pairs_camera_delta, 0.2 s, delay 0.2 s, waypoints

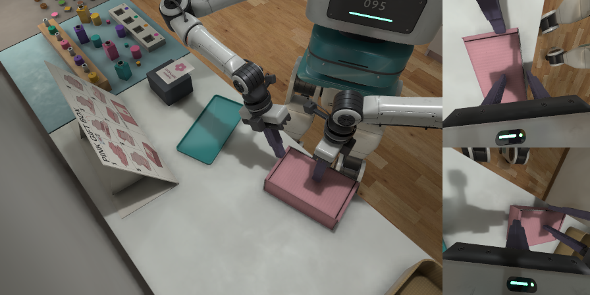R 168 14 980, 40 70 59, 71 18 -68, 0. L 280 58 943, 4 54 84, 58 -69 42, 58. Base. Camera 910, -5 -55 -84

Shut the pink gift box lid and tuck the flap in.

R: position x=-2 y=-11 z=-14 rotation rx=+0.6 ry=-0.3 rz=+1.3 grip=+1 | L: position x=-1 y=-12 z=-19 rotation rx=+0.2 ry=+0.2 rz=-0.1 grip=-1 | base forward=-1 left=+0 turn_left=+0.0
